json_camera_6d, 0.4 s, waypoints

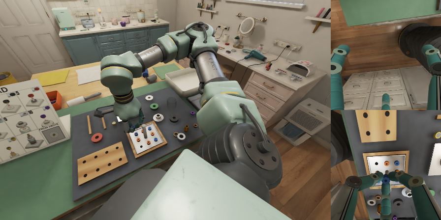R -131 67 507, -1 70 71, 10 -71 70, 12, tips 0 -14 146, 12 7 146, -12 7 146. L -490 303 106, 0 71 71, 63 -55 55, 142, tips 0 82 147, 71 -41 147, -71 -41 147. Base. Head -51 45. Camera 552, 0 -71 -71
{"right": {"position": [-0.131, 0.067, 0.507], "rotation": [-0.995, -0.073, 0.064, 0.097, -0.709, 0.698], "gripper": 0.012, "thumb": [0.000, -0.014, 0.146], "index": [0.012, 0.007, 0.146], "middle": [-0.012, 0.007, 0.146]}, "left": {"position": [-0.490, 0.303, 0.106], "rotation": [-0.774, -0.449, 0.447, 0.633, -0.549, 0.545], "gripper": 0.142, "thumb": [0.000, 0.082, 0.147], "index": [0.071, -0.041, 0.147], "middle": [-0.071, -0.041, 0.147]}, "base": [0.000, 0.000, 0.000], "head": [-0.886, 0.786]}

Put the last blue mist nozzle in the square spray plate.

{"right": {"position": [-0.107, 0.140, 0.543], "rotation": [-0.962, -0.198, 0.187, 0.272, -0.682, 0.679], "gripper": 0.000, "thumb": [0.000, -0.005, 0.143], "index": [0.001, 0.000, 0.140], "middle": [-0.001, 0.002, 0.140]}, "left": {"position": [-0.491, 0.304, 0.107], "rotation": [-0.774, -0.449, 0.446, 0.633, -0.549, 0.546], "gripper": 0.142, "thumb": [0.000, 0.082, 0.147], "index": [0.071, -0.041, 0.147], "middle": [-0.071, -0.041, 0.147]}, "base": [0.000, -0.001, 0.000], "head": [-0.885, 0.786]}
